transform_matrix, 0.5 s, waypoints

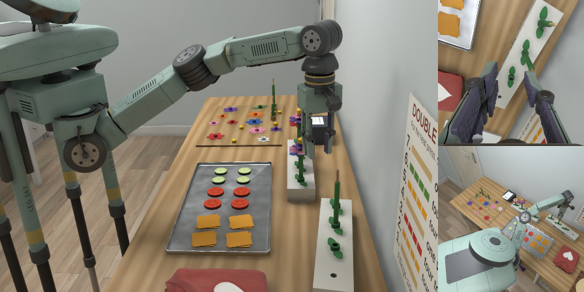R 779 251 1059, 0 0 -100, 63 78 0, 34. Base. Camera 1209 -590 1479, -60 69 -40, 77 63 -7
matrix: -0.777 0.629 0.001 0.779 0.629 0.777 -0.002 0.251 -0.002 -0.001 -1.000 1.059; gripper: 0.034
base: 0.000 0.000 0.000

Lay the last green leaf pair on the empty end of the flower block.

matrix: -0.885 0.465 -0.005 0.768 0.465 0.885 0.000 0.246 0.004 -0.002 -1.000 1.040
